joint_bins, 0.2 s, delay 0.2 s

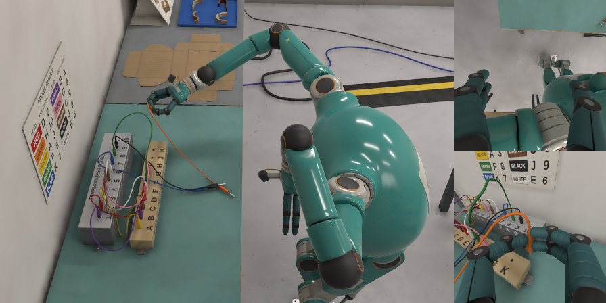R joints 93 89 -87 98 -113 -5 -62, 681 -295 182, 82 49 -29, 52 -85 1, 3, tips 0 -11 130, 12 8 131, -12 9 131. L joints 120 107 -37 132 -33 115 -18, 224 291 350, 0 -1 -100, 0 -100 1, 126, tips 0 75 145, 12 -74 147, -12 -74 147. Torso joints 414. Base. Camera 344 1255 1449, 3 -73 -69, -100 -4 0

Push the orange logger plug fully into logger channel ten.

124 95 128 86 122 101 132 0 128 129 127 128 127 127 128 127 127 128 128 128 128 128 128 128 255 128 128 128 128 128 128 128 128 128 128 128 128 128
